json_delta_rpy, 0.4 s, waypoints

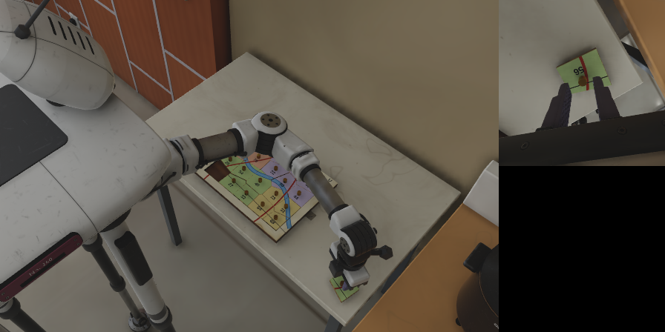R 500 -443 42, 0 0 -100, -41 -91 0, 30. Base. Camera -13 -636 1223, 41 42 -81, 71 -71 -1

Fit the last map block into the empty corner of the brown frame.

{"arm": {"position": {"x": 0.0, "y": -0.2, "z": -17.3}, "rotation": {"roll": -0.1, "pitch": 0.0, "yaw": -0.3}}}
